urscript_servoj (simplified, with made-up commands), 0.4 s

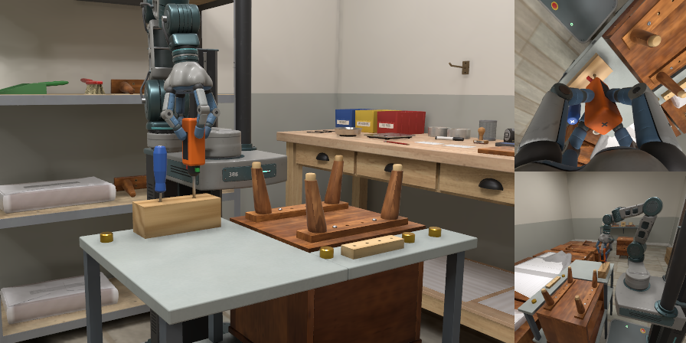R joints 86 -71 -21 132 -6 59 -11, 329 -217 224, 18 0 -98, 98 1 18, 36, tips 0 -27 156, 28 0 157, 0 28 157, -26 0 157. Torso joints 580. Base. Camera 1450 -780 321, -82 55 -15, 55 83 0
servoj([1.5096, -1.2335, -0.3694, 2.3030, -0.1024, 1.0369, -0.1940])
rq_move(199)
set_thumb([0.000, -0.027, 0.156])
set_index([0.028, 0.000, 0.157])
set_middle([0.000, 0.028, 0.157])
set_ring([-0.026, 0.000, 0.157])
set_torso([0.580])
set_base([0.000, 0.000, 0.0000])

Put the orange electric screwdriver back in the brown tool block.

servoj([1.5028, -1.2326, -0.3453, 2.3827, -0.0851, 0.9317, -0.2078])
rq_move(222)
set_thumb([0.000, 0.003, 0.139])
set_index([-0.015, 0.000, 0.128])
set_middle([0.000, -0.017, 0.126])
set_ring([0.019, 0.000, 0.125])
